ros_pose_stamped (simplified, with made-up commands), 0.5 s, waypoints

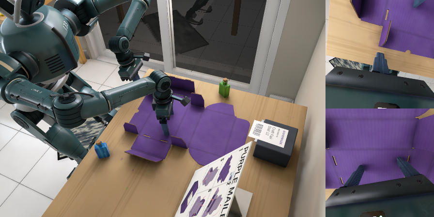R 551 -31 17, 8 -1 -100, 22 -98 3, 95. L 372 90 44, 27 -2 -96, 0 -100 2, 0. Base. Camera 855 -636 852, -31 59 -74, 92 38 -9
right_pose: {position: {x: 0.5514, y: -0.0315, z: 0.0169}, orientation: {x: 0.993, y: 0.110, z: 0.041, w: 0.012}}
right_gripper: {position: 0.0950}
left_pose: {position: {x: 0.3724, y: 0.0904, z: 0.0437}, orientation: {x: 0.991, y: 0.001, z: 0.137, w: 0.010}}
left_gripper: {position: 0.0000}
base: {forward: 0.0000, left: 0.0000, turn_left: 0.000}

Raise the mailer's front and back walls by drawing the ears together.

right_pose: {position: {x: 0.5504, y: -0.0312, z: 0.0012}, orientation: {x: 0.993, y: 0.110, z: 0.039, w: 0.020}}
right_gripper: {position: 0.0961}
left_pose: {position: {x: 0.3824, y: 0.0935, z: 0.0365}, orientation: {x: 0.991, y: -0.001, z: 0.136, w: 0.010}}
base: {forward: 0.0001, left: 0.0001, turn_left: 0.000}
